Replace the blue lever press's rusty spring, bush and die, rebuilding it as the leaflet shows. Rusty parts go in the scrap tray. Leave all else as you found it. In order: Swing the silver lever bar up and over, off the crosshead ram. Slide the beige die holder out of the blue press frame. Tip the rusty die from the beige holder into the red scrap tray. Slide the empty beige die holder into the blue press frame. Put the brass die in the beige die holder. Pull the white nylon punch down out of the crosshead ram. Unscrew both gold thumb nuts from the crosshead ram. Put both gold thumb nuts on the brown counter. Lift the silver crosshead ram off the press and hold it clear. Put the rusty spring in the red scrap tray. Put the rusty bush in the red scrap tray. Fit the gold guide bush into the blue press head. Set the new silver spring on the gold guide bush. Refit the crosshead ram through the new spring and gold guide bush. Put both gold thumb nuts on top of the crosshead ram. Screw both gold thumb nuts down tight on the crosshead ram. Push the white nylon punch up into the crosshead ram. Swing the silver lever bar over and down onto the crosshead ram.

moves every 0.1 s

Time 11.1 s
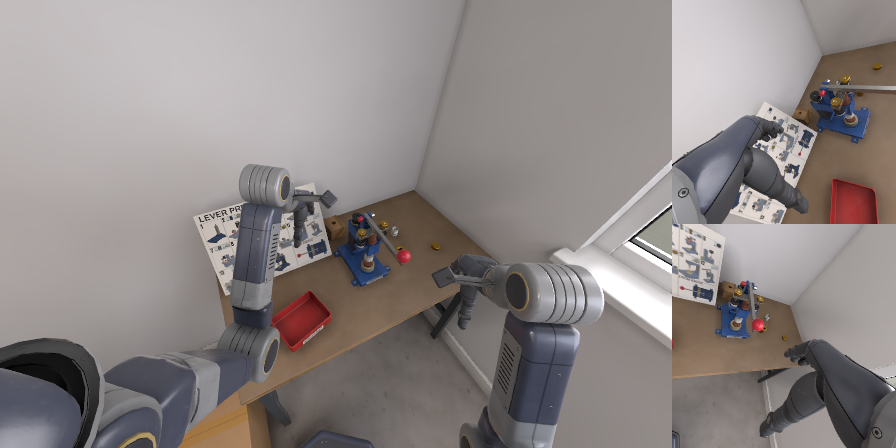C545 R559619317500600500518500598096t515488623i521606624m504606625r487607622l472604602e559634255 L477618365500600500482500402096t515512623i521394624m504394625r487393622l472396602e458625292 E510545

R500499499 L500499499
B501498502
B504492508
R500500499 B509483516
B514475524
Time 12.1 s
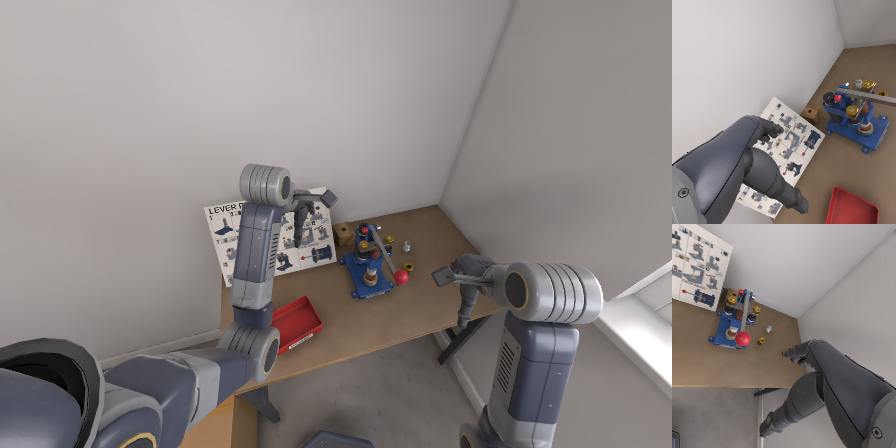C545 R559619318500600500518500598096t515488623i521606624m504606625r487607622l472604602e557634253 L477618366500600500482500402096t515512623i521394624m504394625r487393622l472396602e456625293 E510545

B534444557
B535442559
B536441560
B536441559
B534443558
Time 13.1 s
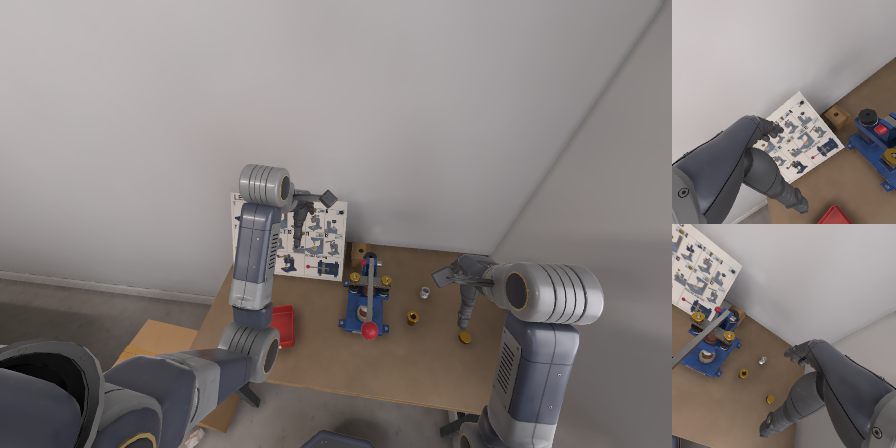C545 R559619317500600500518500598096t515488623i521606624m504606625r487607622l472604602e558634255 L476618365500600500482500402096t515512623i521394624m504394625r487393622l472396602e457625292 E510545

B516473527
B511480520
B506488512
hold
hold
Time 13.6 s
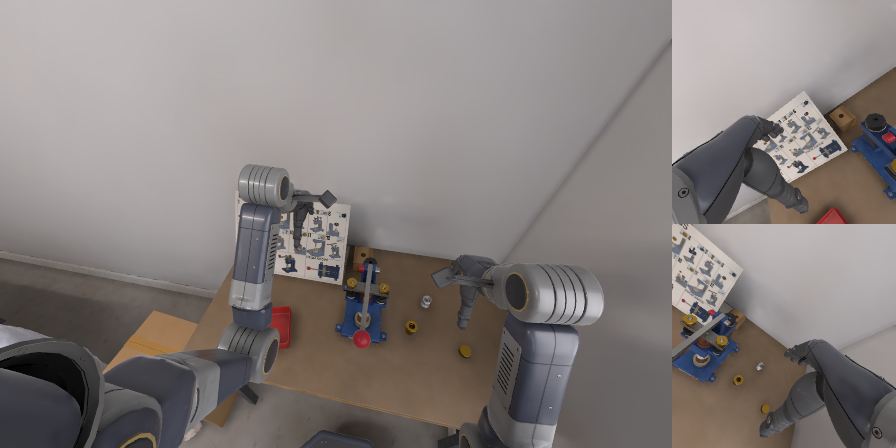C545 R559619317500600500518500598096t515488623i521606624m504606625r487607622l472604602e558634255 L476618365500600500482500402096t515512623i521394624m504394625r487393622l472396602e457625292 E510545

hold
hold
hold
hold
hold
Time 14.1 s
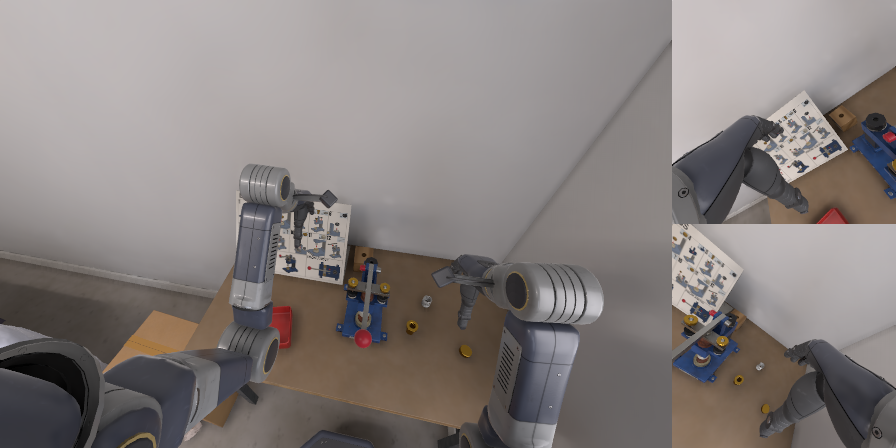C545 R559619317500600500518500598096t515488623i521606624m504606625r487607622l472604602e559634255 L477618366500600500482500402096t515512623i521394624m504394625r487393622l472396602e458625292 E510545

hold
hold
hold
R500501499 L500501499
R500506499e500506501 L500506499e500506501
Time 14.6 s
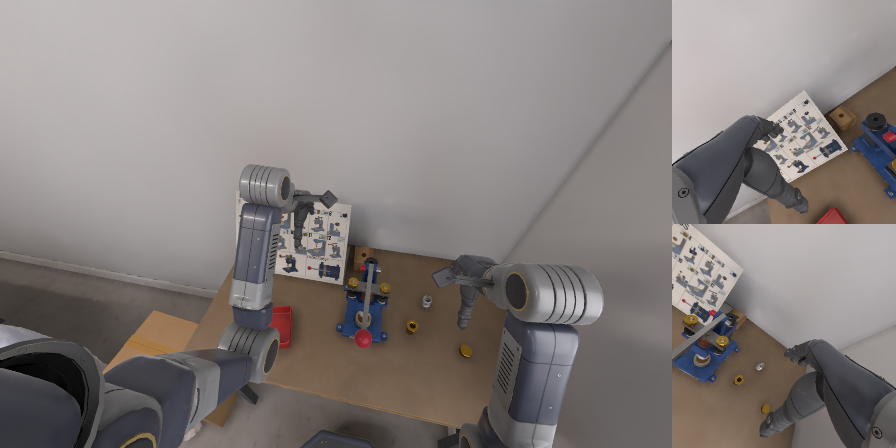C545 R559619317500600500518500598096t515488623i521606624m504606625r487607622l472604602e559634255 L477619366500600500482500402096t515512623i521394624m504394625r487393622l472396602e458625292 E510545

R500513499e500514502 L500513499e500514501
R500521499e500520499 L500520499e500520500
R500525499e499522495 L500524499e500522498
R499524499e499522495 L500524499e500522498
R499521499e500520499 L499521499e500521499
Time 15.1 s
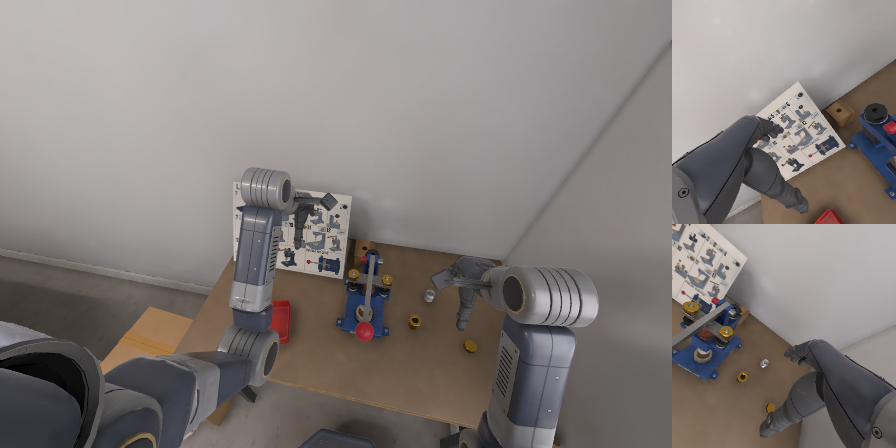C545 R559621317500600500518500598096t515488623i521606624m504606625r487607622l472604602e558634253 L477620366500600500482500402096t515512623i521394624m504394625r487393622l472396602e457625291 E510545

R500519499e500520501 L499519499e500520501
R500516499e501519506 L500516499e500518503
R500508499e502513509 L500508499e501513505
hold
hold
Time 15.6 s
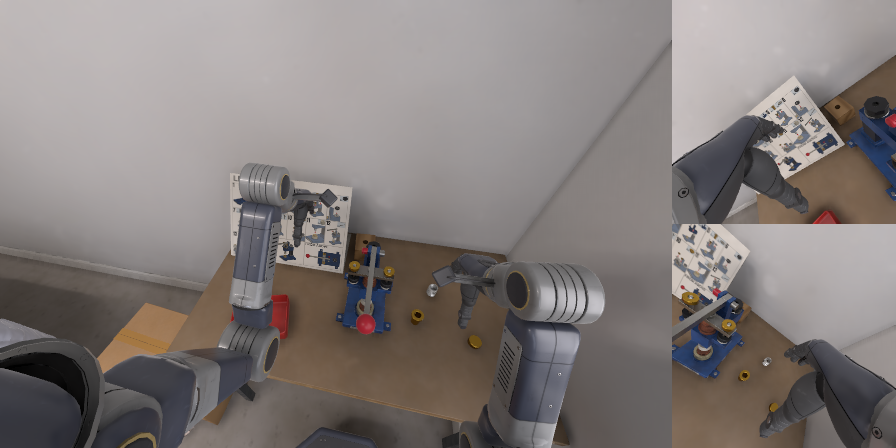C545 R559618317500600500518500598096t515488623i521606624m504606625r487607622l472604602e559634255 L477618366500600500482500402096t515512623i521394624m504394625r487393622l472396602e458625293 E510545

L500500498
hold
hold
E492503
E474510
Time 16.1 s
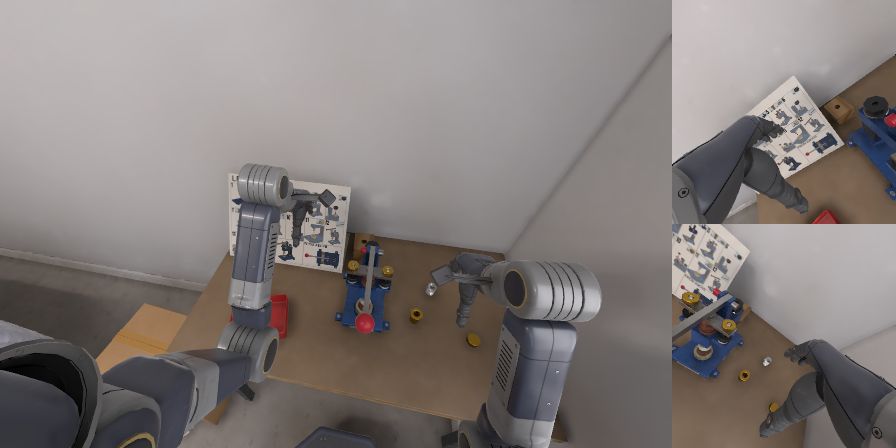C546 R559619318500600500517500599096t515488623i521606624m504606625r487607622l472604602e559634256 L476618365500600500483500401096t515512623i521394624m504394625r487393622l472396602e457625292 E510545

E458515
E458515
hold
hold
hold
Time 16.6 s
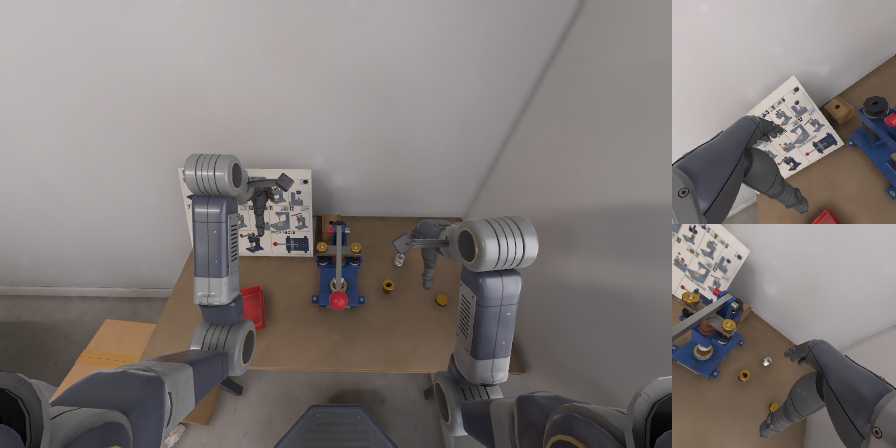C549 R543618328500600500500500600096t515488623i521606624m504606625r487607622l472604602e554633266 L453617360500600500500500400096t515512623i521394624m504394625r487393622l472396602e447624285 E500549

hold
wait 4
Li498500500m500512501r500507501l500501500
Li496500500m500543488r500533498l502518507
Li495500500m501558464r502561474l505549500
Lm502543455r502554453l507562474
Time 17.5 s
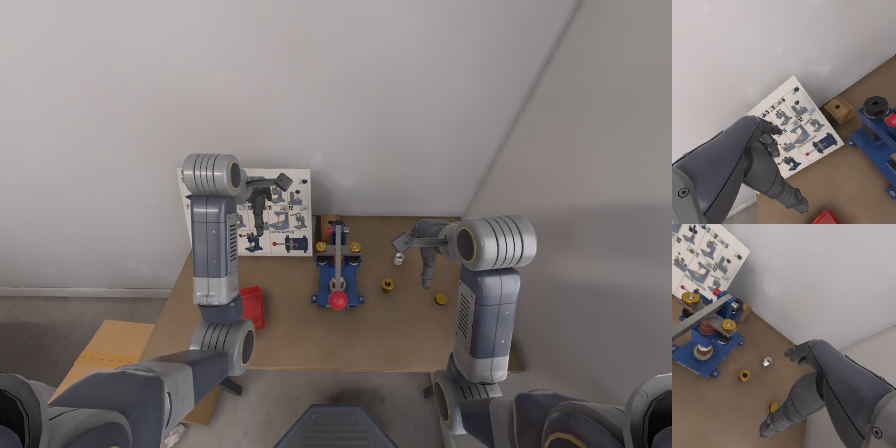C549 R543617328500600500500500600096t515488623i521606624m504606625r487607622l472604602e553633267 L453617360500600500500500400080t515512623i517394624m504438611r486432617l473419609e447624285 E500549

Li498500500m502519466r504529453l505542454
Lm501504486r502506473l503513462
Lm500502493r500501491l501500483
Lm500500496r500500495l501500494
Lm500500497l500500496
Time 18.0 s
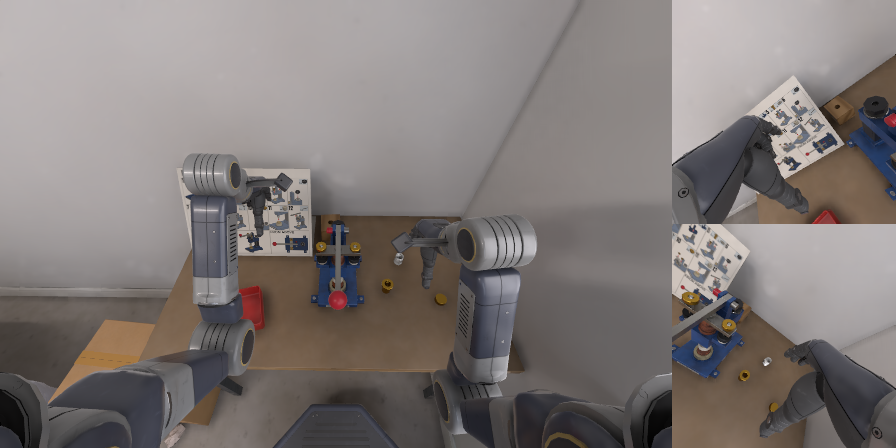C549 R543618328500600500500500600096t515488623i521606624m504606625r487607622l472604602e553633267 L453617360500600500500500400071t515512623i515394624m506457575r490460568l479461561e447624285 E500549

Ri498500500m500488501r500494501l500499500 Ll500500498
Ri496500500m500457488r500467498l502482507 Ll500500499
Ri495500500m502442464r502439474l505451500
Rm502457455r502446453l507438474
Ri498500500m502482466r504471452l505458454
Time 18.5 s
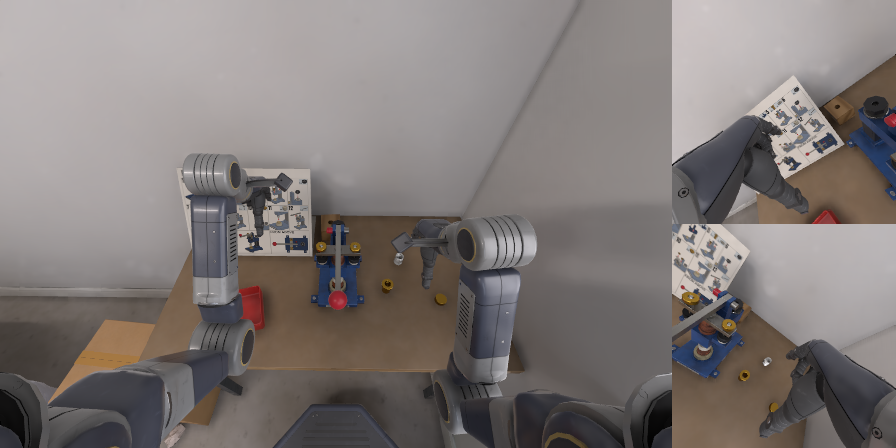C549 R543618328500600500500500600072t515488623i516604624m506546586r490542586l477543590e553633267 L453617360500600500500500400072t515512623i515394624m506456575r490460567l479461560e447624285 E500549

Rr502493474l503487462
Rm500498493r500499492l501500483
Rm500499496r500500495l501500494
R498501498501499502500t500507501i500493501r500501496l500500496 L500502495500500498500t500493502i500507502
R495502497504496508500t500512501i500489501 L501508488500500494500t500488501i500511501
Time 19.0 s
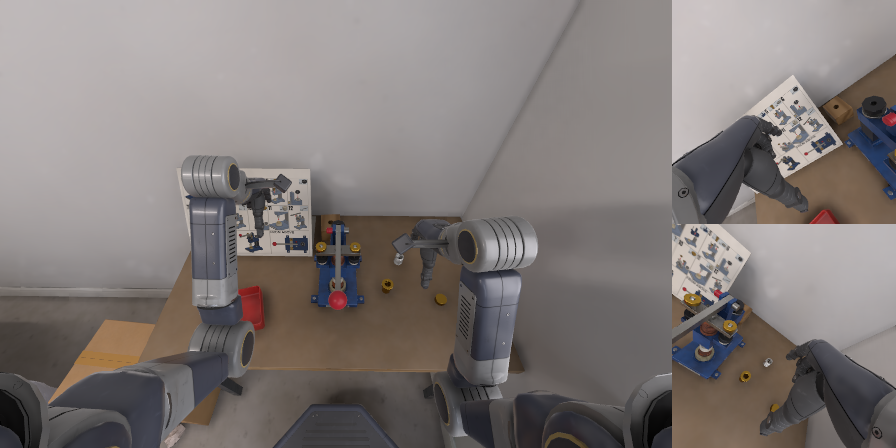C549 R542618328497600501498499600065t515492624i515600625m506543575r490540567l479539560e553633266 L453618359502600499500499400066t515509624i515399625m506456575r490460567l479461560e447625284 E500549

R492504496506494512500t500513501i500487501l500500499 L502515480500500490500t500489501i500512501
R491504495508493514500t500512500i500487500 L503521472500500486500t500489500i500512500
R490504495508492515500t500513500i500486500 L504526466500500483500t500490500i500512500
R490504496508492515500t500513500i500487500 L504528465500500481500t500489500i500512500
R490505497508493515500t500507500i500494500r500500499 L503528466500501481500t500489500i500512500
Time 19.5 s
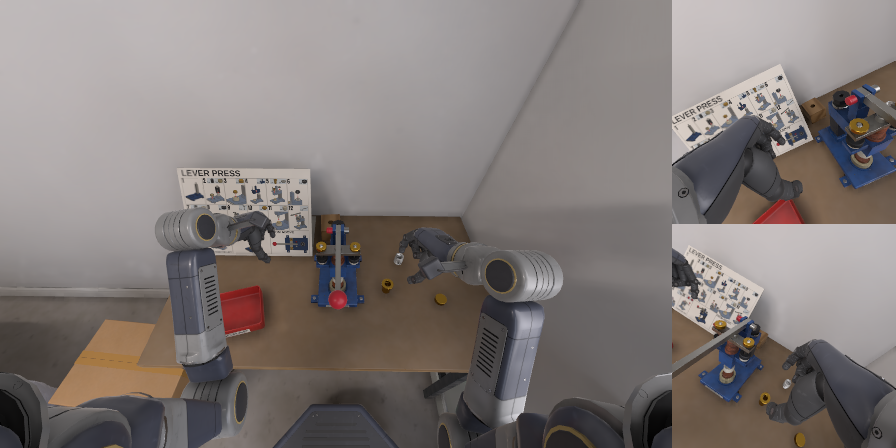C549 R536620327470595512487483598034t515512624i515579625m506543575r490540566l479539560e552637250 L456631343531595500500500400037t515490625i515419625m506456575r490460567l479461560e447634264 E500549

R491505497508493515500t501524496i502477496m500500498r500500497l500500498 L503528466500501482500t500490500i500505500
R491505497508492515500t500503500i500499500m500501500r499500500l501500500 L504528466500500482500t500491500i500505500
R490506496508492515500t500507499i500493499m500500499r499500500 L505528466500500482500t500498499i500506499r500499499
R490506496508493515500t499491502i498510502m500500501r500500501l500500501 L504526468500500483500t501479495i502526493m500500497r500500498l500500498
R490505497508493515500i499506501 L503520475500500486500t500499500i500502500m500500499r500500499l500500499
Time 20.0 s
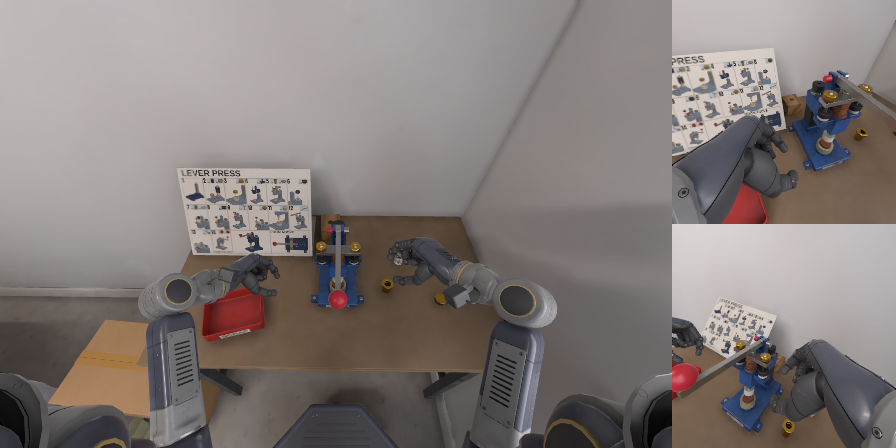C549 R530622326446582519481466592020t515522624i516571625m506543574r490540566l479539559e547636234 L460644327558582500499500400018t515478624i516433624m506457574r490460566l479461559e447636234 E500549

R490506498508493515500 L502513484500500491500t501481496i502514496m500500499r500500499l500500499
R490506498508492515500t500498500 L501507493t500508502i499487503m500500502r500500501l500500501
R490506497508492515500
R490506497508493516500 Lt499511502
R489506497508493516500 L501499499
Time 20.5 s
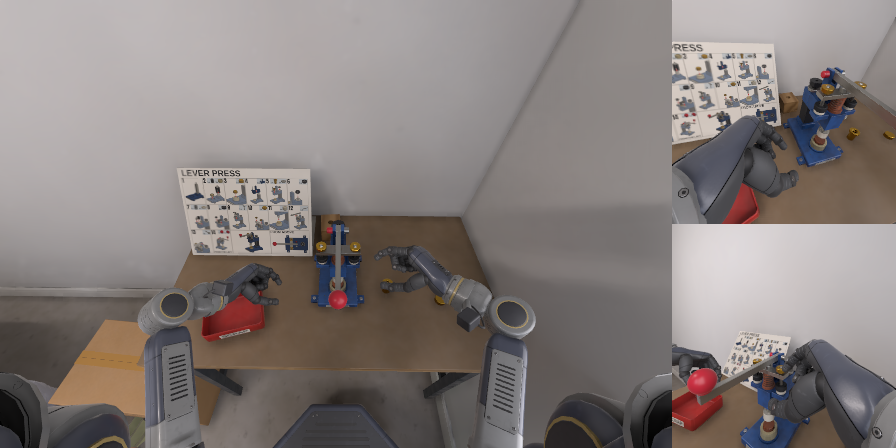C549 R523625325420557520481446582029t515516625i515577626m506543574r490540566l479539560e544635227 L460648324564577500500500400021t515479624i515427625m506457574r490460566l478461560e448635228 E500549

R489506497508492515500
R489506497508492515500 Lt500501500
R489506498508492515500
R489506498508492515500
R489506498508492515500
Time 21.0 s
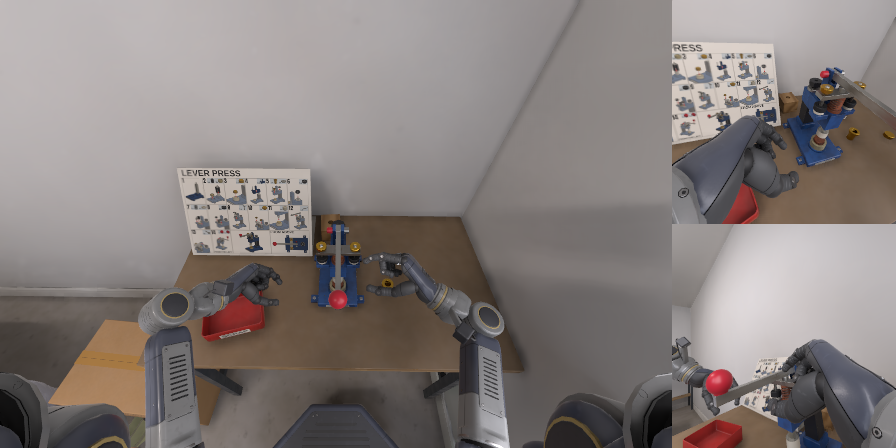C549 R516628324405530513488430570029t515516625i515577626m506543574r490540566l479539560e545635228 L461647324564577500499500400023t515479624i515427625m506457574r490460566l478461560e448635228 E500549

R489506497508493515500
R488506497508493514500
R488506498507492514500
R489506499507492514500
R492505499505495510500
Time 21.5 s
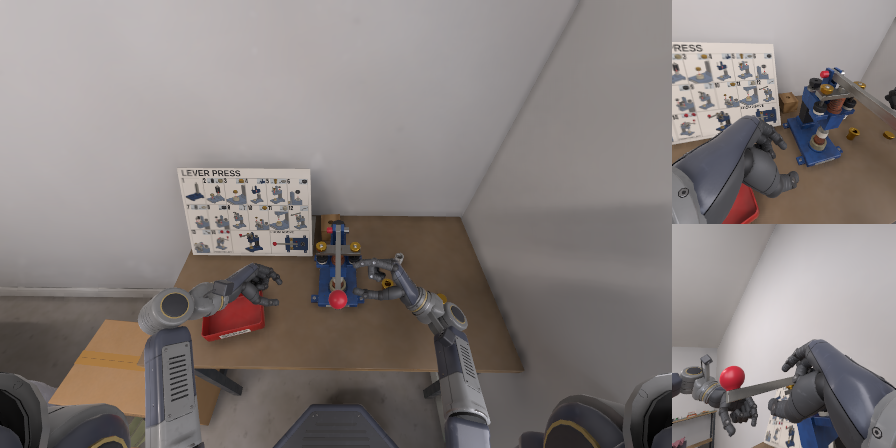C549 R510630323400504503498419559029t515516625i515577626m506543574r490540566l479539560e548637235 L461647323564577500499500400023t515480624i515427625m506457574r490460566l478461560e448635228 E500549

R496502499503498505500
hold
hold
hold
hold
R490499499
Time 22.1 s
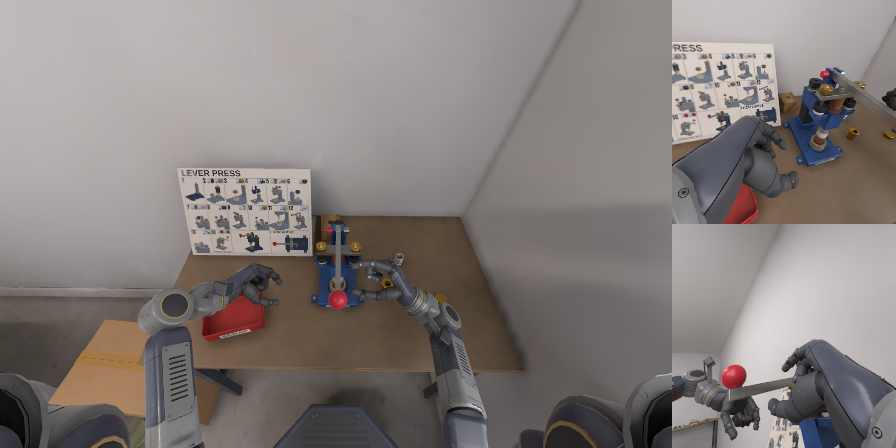C549 R509630323400500501501418557029t515516625i515577626m506543574r490540566l479539560e549637237 L461647323564577500499500400023t515480624i515427625m506457574r490460566l478461560e448635228 E500549

R480498499499500500500
R473496499498500500500
R472491499496500499500
R482479501490500500500
R494469504484500500500
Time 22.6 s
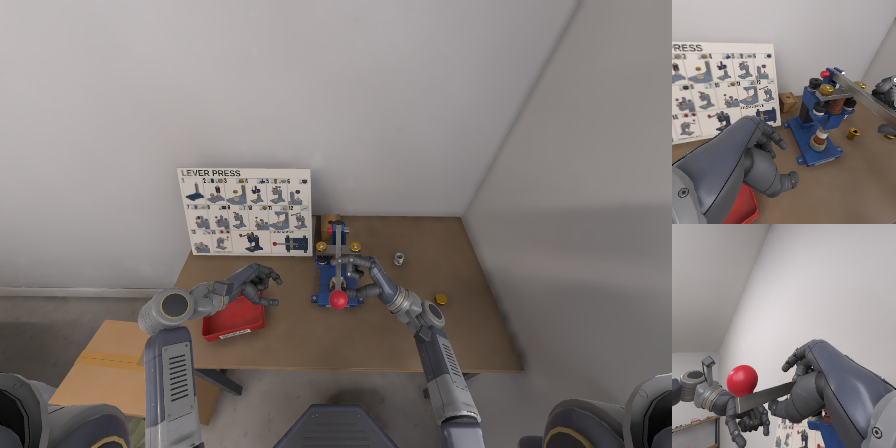C549 R497626323400500501500423564031t514514625i515577626m506543574r490540566l479539560e550636233 L461647323564577500499500400023t515480624i515427625m506457574r490460566l478461560e448635228 E500549

R500464507482500500500
R501464510481501501500t502504500
R501467515481501501500
R501469519481500500500t503505500
R501472522481500500500t502506499
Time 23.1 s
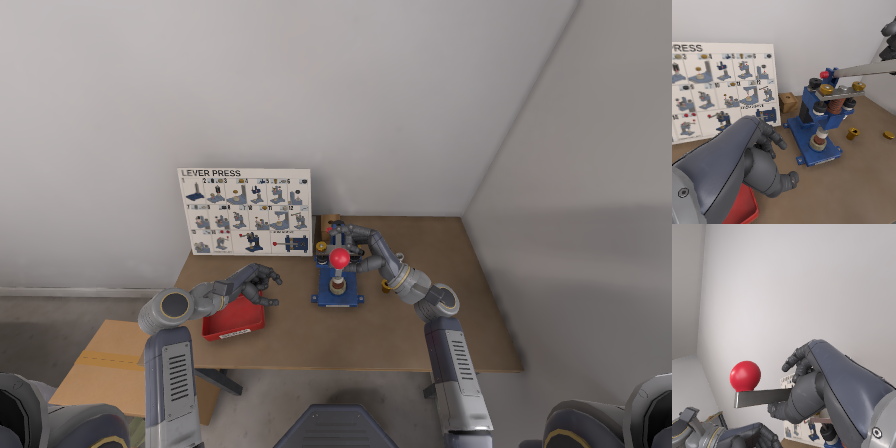C549 R497608330400501500500450586032t515514625i515577626m506543574r490540566l479539560e550636233 L461647324564577500499500400023t515480624i515427625m506457574r490460566l478461560e448635228 E500549

R501475525480501501500t502506499
R502478528480501501500
R502481530481500500500
R501485532481500500500
R501489533480501500500t500503500
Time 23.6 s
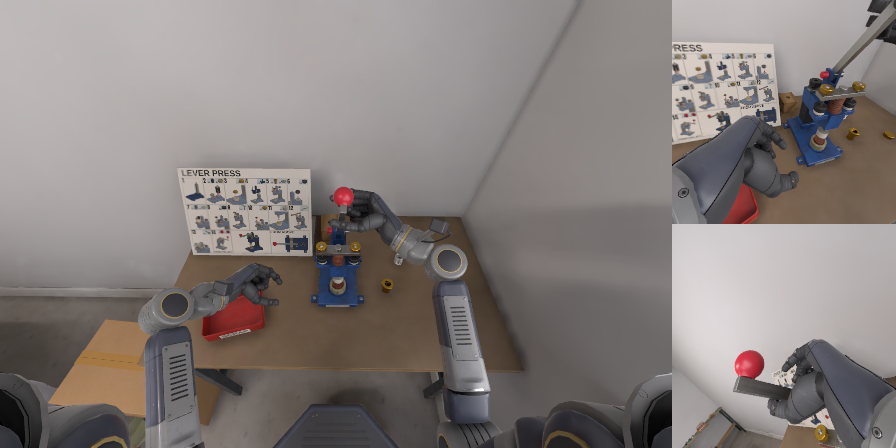C549 R498597346400501500500483599028t516517624i515577626m506543574r490540566l479539560e552637250 L461647324564577500499500400023t515480624i515427625m506457574r490460566l478461560e448635228 E500549

R501493534480501501500t499503500
R501497534481500501500t499502500
R501502534481500500500
R501505534481500500500t499499500
R500509533481500500500t499498501
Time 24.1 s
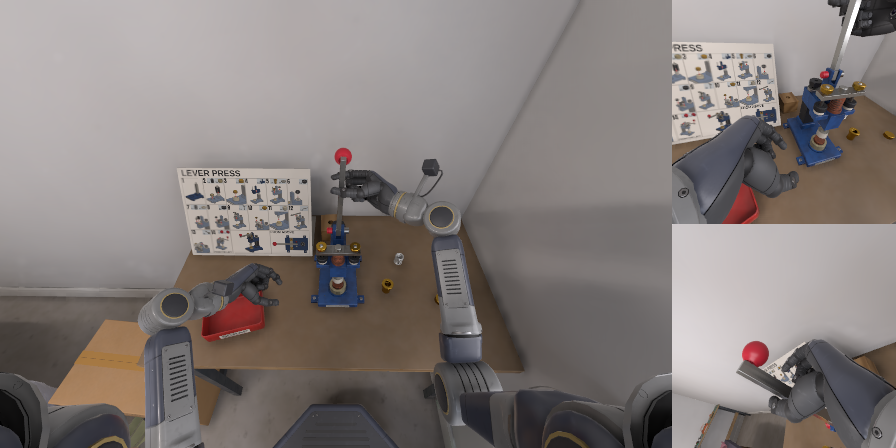C549 R498596364400500501501516599026t516519624i515577626m506543574r490540566l479539560e554632271 L461647323564577500499500400023t515480624i515427625m506457574r490460566l478461560e448635228 E500549

R500513531481501500500
R500518529481501500500t500498500
R501520526481500500500i500497500
R501523524481500500500 L500499498
R501526521482500500500i501496500
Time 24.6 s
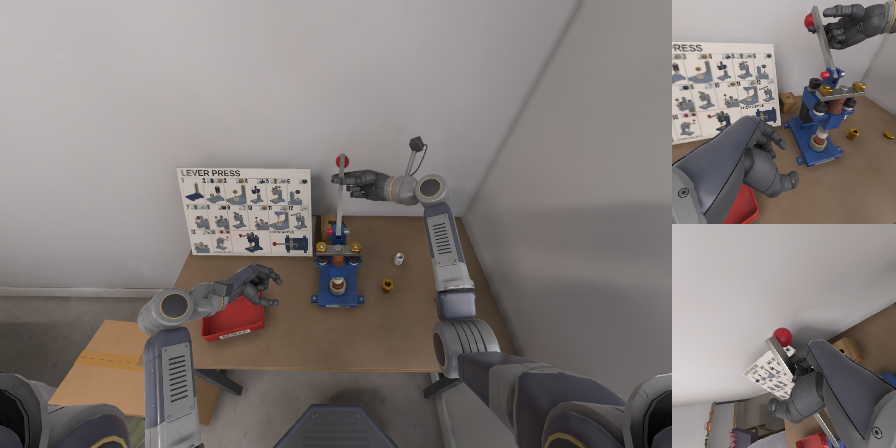C549 R498605380400499500500551586030t515516624i514579626m506543574r490540566l479539560e555624286 L461647323564577500499500400023t515480624i515427625m506457574r490460566l478461560e448635227 E500549

R500529518482500500500
R500530515481501499500i501496499
R501532510481501499500i501496499
R501533506482500500500e502488514
R500534502482500500500e502488512
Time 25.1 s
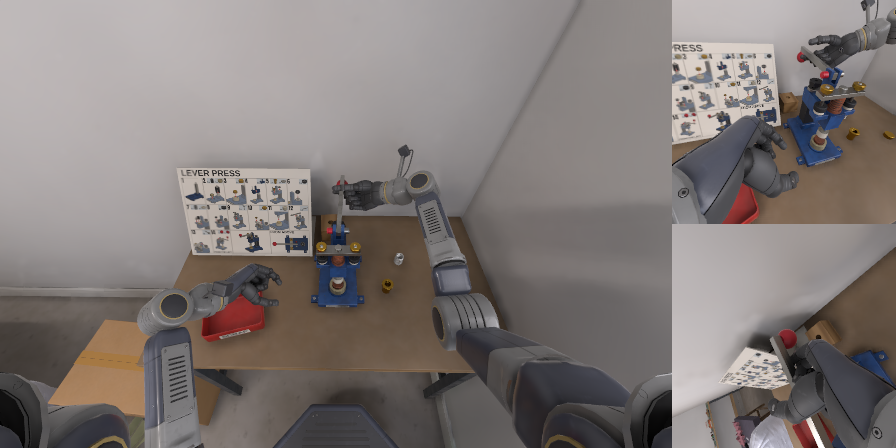C549 R498625389400499500500580560029t515516624i515577625m506543574r490540566l479539560e555617294 L460647323564577500499500400023t515480624i515427625m506457574r490460566l478461560e448635227 E500549

R501533499482501500500
R500529496484500500500
R500525494487500499500i501498501
R500520493489500499500i501499501
R500517492491500500500
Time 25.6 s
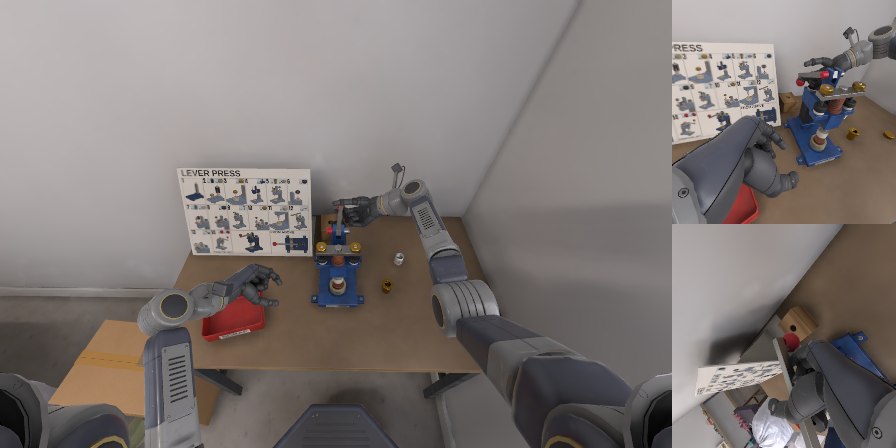C549 R498640388400499501500594535028t515516624i516576626m506543574r490540566l479539560e554613298 L460647323564577500499500400023t515480624i515427625m506457574r490460566l478461560e448635227 E500549

R500510495495500500500
R500504497i499501500
Ri499502500
hold
hold
hold
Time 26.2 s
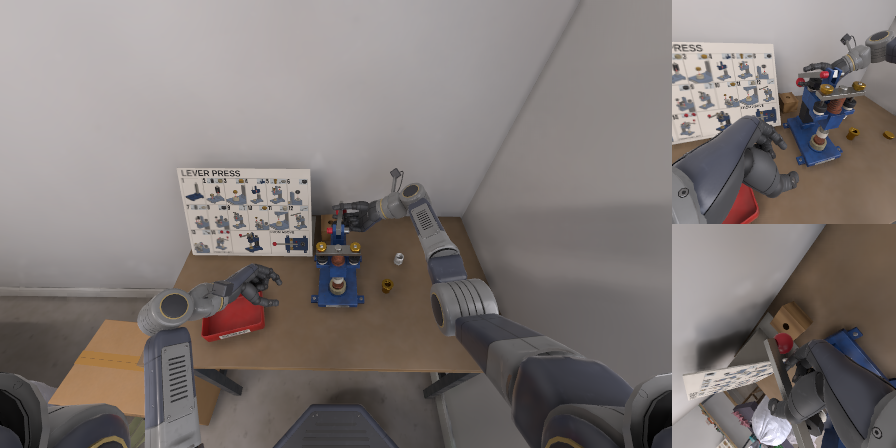C549 R498643387400500501500595531029t515516624i515577626m506543574r490540566l479539560e554613298 L460647323564577500499500400023t515480624i515427625m506457574r490460566l478461560e448635227 E500549

R501499498
R501498498
hold
hold
hold
R511499498 L506506503500498499500t500509500i500492500
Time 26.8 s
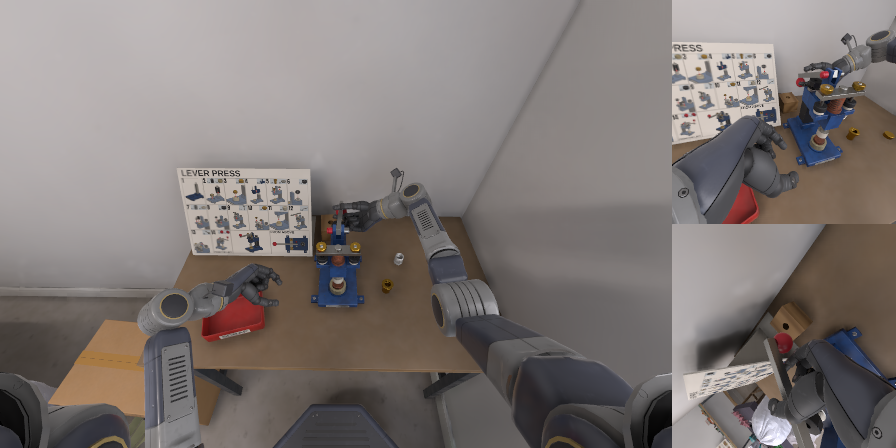C549 R498643386400500501500595531029t515516624i515577626m506543574r490540566l479539560e554613298 L460647323564577500499500400023t515480624i515427625m506457574r490460566l478461560e448635227 E500549

R522499497 L512514507500496497500t500511500i500489500
R530500492503498497500 L521524511500492496500
R533500485507496495500 L527531516501489495500
R526499478511495493500 L529534518502488494500
R516499473514493491500 L530535518502488494500
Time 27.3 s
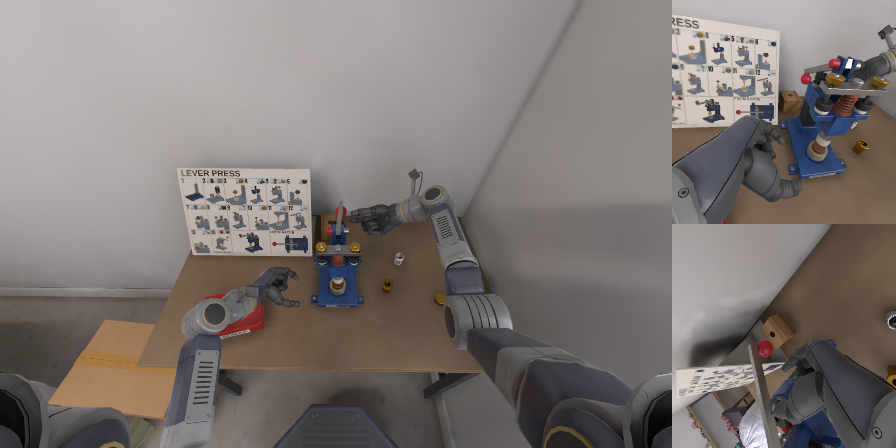C549 R512643381400507497505592540029t515516624i515577626m506543574r490540566l479539560e560618292 L472661331570571510514500401039t515490624i515416625m506457574r490460566l478461560e446634222 E500549

R511499471515492490500 L530535518501488494500
R511500471515493491500 L528533517501488494500
R511500471515493491500 L522526514501490496500
R511500471515492490500 L516518509501494497500
R510500471515492490500 L508509504501497499500
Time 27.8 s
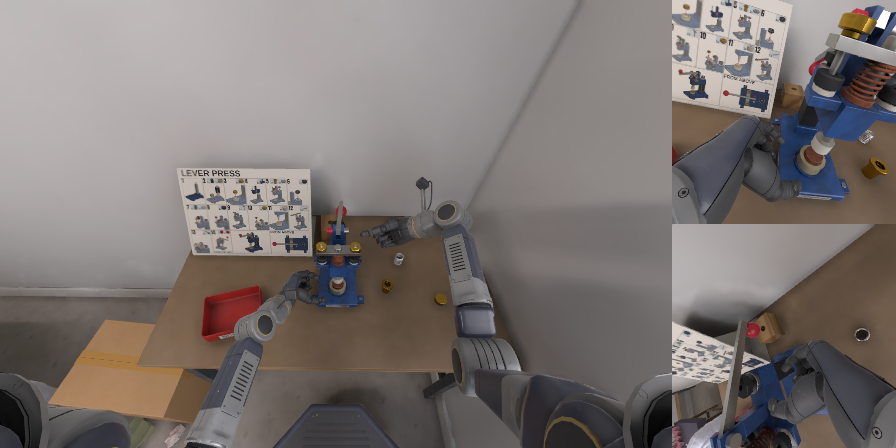C549 R519644365405528488513575565029t515516624i515577626m506543574r490540566l479539560e562628276 L485676340573564524531499405039t515490624i515416625m506457574r490460566l478461560e444635226 E500549

R510500471514493491500 L502502501
R510499470514493491500
R510499470515493490500
R511500471515492490500
R511500471515492491500
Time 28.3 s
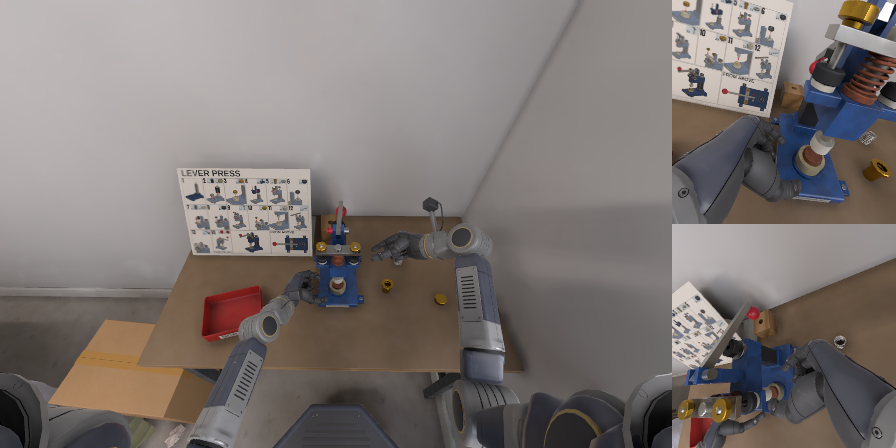C549 R525645349413548487515551585029t515516624i515577626m506543574r490540566l479539560e560635260 L486677341572564525533500405039t515490624i515416625m506457574r490460566l478461560e444635226 E500549

R511500471515493491500 L500500499
R510500470514493490500
R510500470514493490500
R510500470515492491500
R510501470515492491500
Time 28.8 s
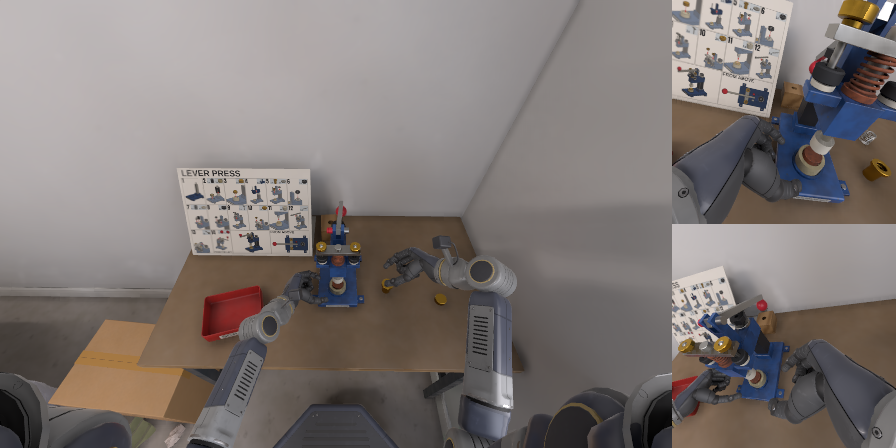C549 R531646335424565492511525596029t515516624i515577626m506543574r490540566l479539560e551637242 L486677341572564525532500405039t515490624i515416625m506457574r490460566l478461560e444635226 E500549

R510501471514493490500
R509500473513494491500
R508500477511494493500
R504500487506496496500
hold
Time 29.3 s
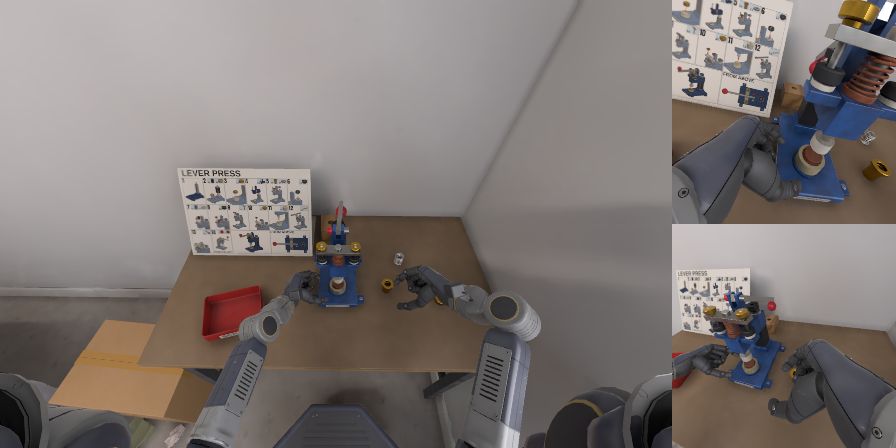C549 R537647322436577500502501600029t515516624i515577626m506543574r490540566l479539560e541635230 L486677341572564525532500405039t515490624i515416625m506457574r490460566l478461560e444635227 E500549

hold
hold
hold
R499500498
L500499498
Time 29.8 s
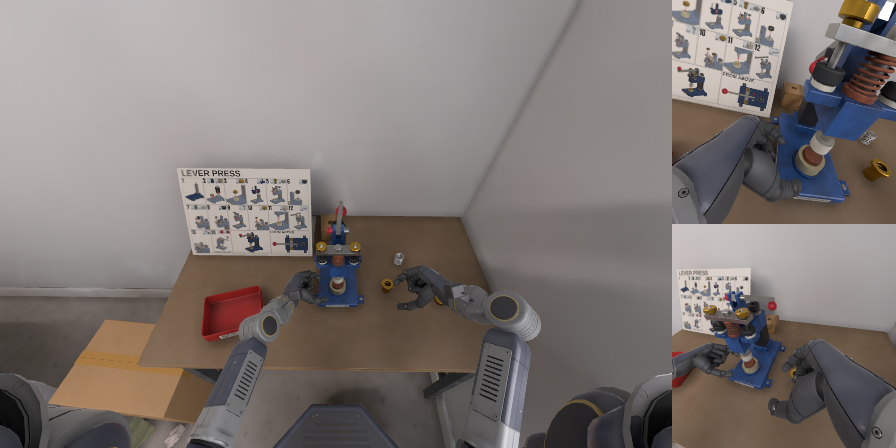C549 R537647322436577500501501600029t515516624i515577626m506543574r490540566l479539560e541635230 L486677341572564525532500405039t515490624i515416625m506457574r490460566l478461560e444635227 E500549

hold
hold
hold
L506501502
L513504505500499499500
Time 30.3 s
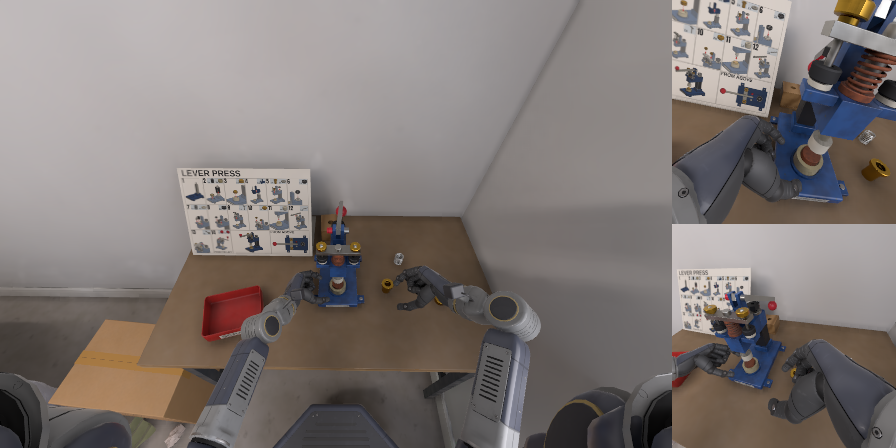C549 R537647322436577500501501600029t515516624i515577626m506543574r490540566l479539560e541635230 L487677341572565525532500405039t515490624i515416625m506457574r490460566l478461560e444635227 E500549

L519505507
L522505507
L520504506
L515502505
L508500502
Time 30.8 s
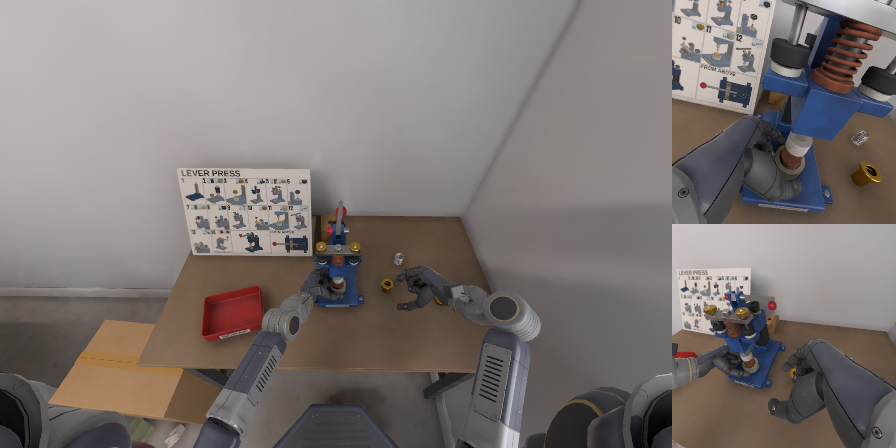C549 R537647322436577500501501600029t515516624i515577626m506543574r490540566l479539560e541635230 L497680345573564525533499406039t515490624i515416625m506457574r490460566l478461560e443636233 E500549

hold
hold
hold
Lt500495500i500504500
Lt500487500i500512500
Li500512500
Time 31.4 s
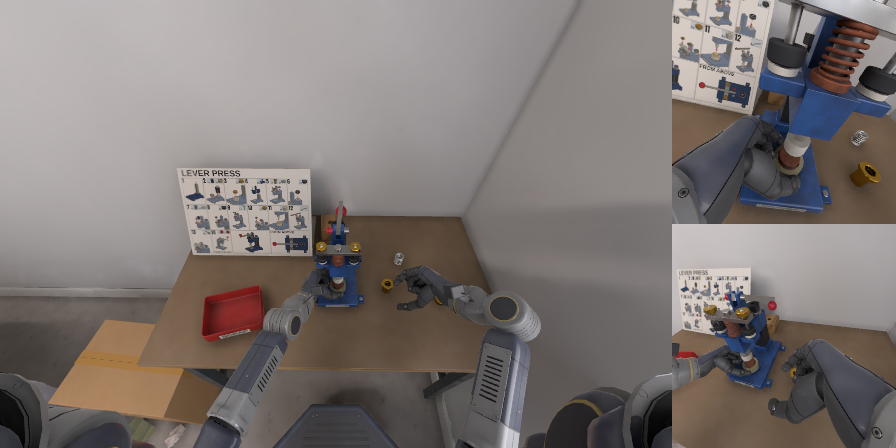C549 R537647322436577500501501600029t515516624i515577626m506543574r490540566l479539560e541635230 L498680345573564525533499406029t515484625i515422626m506457574r490460566l478461560e443636234 E500549

Lt500497500i500503500
Lt501489498i501511498m500500498r500499498l501500498
Lt501479496i502520496m500500497r500500497
Lt502475494i503524494m500500497r500500497l501500497
Lt502473493i503526493m500500497r500500497
Li503526493m500500497r500500497l501500497
Lm500500497r500500497
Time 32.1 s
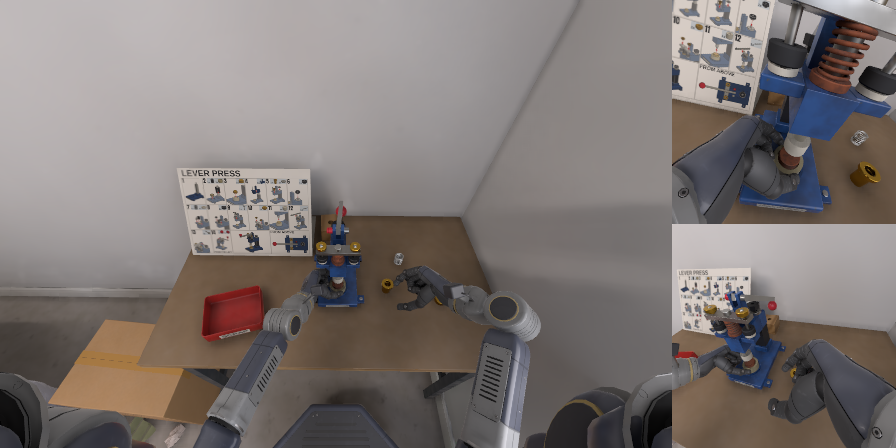C549 R537647322436577500501501600029t515516624i515577626m506543574r490540566l479539560e541635230 L498680345573564525533500406026t515482624i516424625m506456570r490460562l479461556e443636234 E500549

Lm500500497r500500497l500500498
Lm500500497r500500497l500500498
hold
Lm500500497r499499498l500499498
hold
L500497500
L500494500m500499498r500499499l500499499
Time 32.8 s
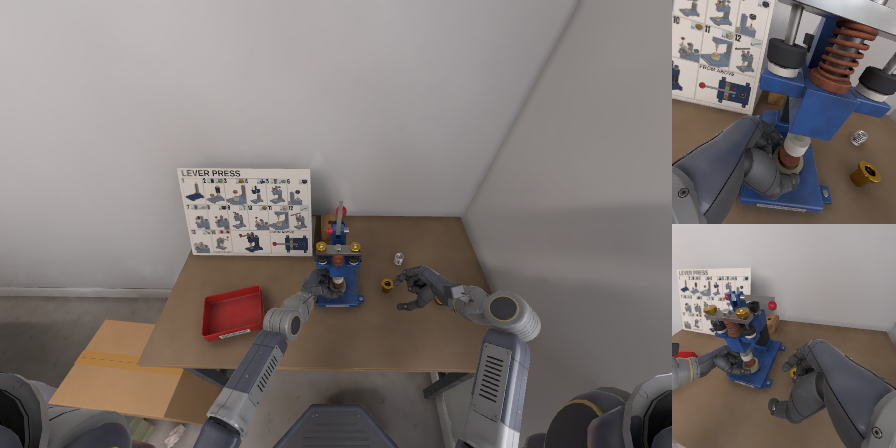C549 R537647322436577500501501600029t515516624i515577626m506543574r490540566l479539560e541635230 L498679345573564525533499406026t515482624i516424625m506456564r490459557l479460552e443636234 E500549

L500492500
L498492499
L490494495m500499500r500498499l500499500
L480497492
L467498488500500501500
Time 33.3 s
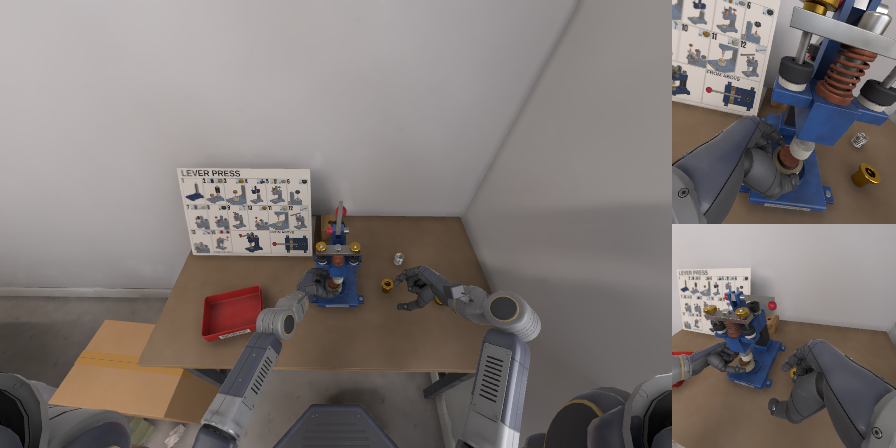C549 R537647322436577500501501600029t515516624i515577626m506543574r490540566l479539560e541635229 L495677344573564525533499406027t515481624i516424625m506455563r490458556l478458551e444636230 E500549

L456497485500500502500
L451493485499501506500
L450489487497501510500
L451486489496501513500
L452485491495502515500
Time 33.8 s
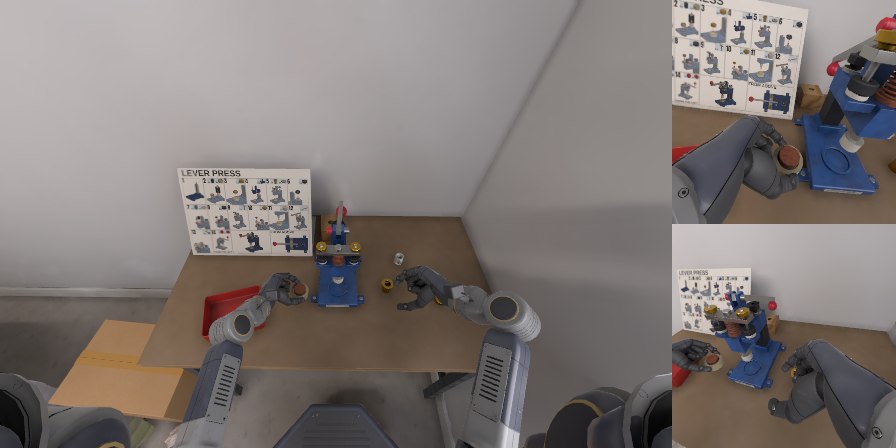C549 R537647322436577500501501600029t515516624i515577626m506543574r490540566l479539560e541635230 L470674337565572523533500405027t515481624i516424625m506455563r490457556l478458551e446634222 E500549

L452485491495502517500
L452485491495502517500
L454488490494502517500
L457491490494502518500
L460494490495502518500
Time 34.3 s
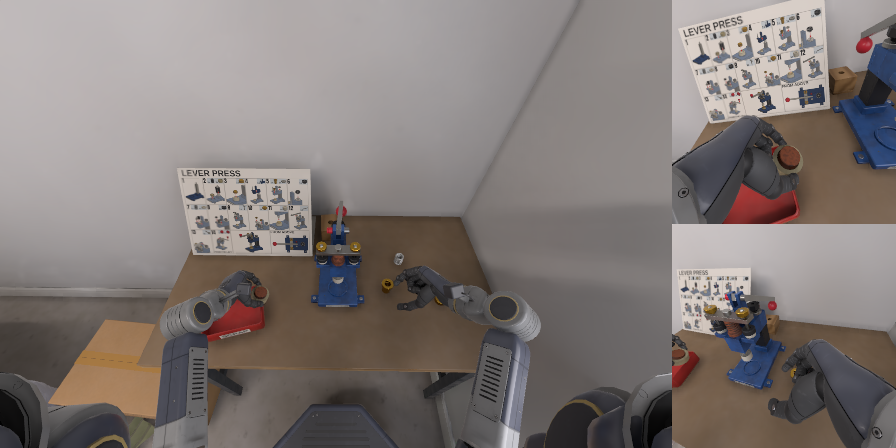C549 R537647322436577500501501600029t515516624i515577626m506543574r490540566l479539560e541635230 L441667331537592512528501404027t515481624i516424625m506455563r490457556l478458551e448635225 E500549

L462497490495502518500
L465500490495502518500
L469504491495501518500
L479514493495501517500t504474493
L489523496496501515500
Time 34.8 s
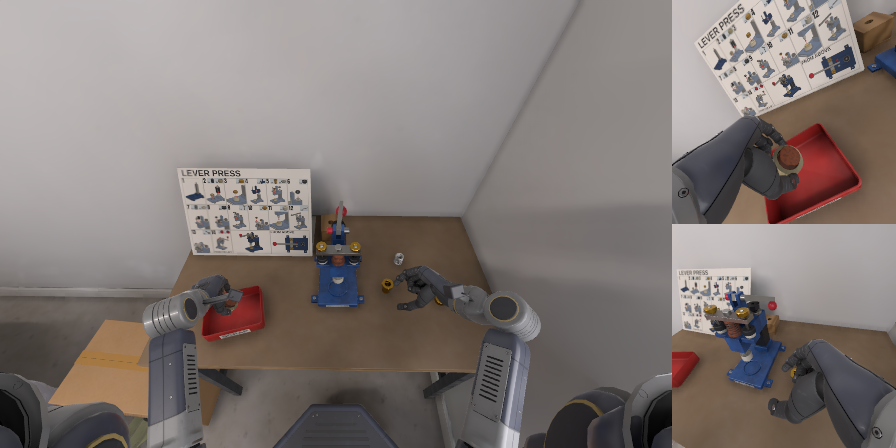C549 R537647322436577500501501600029t515516624i515577626m506543574r490540566l479539560e541635230 L424668326509600503526501403027t515481624i516424625m506455563r490457556l478458551e448635227 E500549

L497523498497500513500
L501518500497500512500
L503510500497500513500
L504504500497500514500
L504500500497500514500
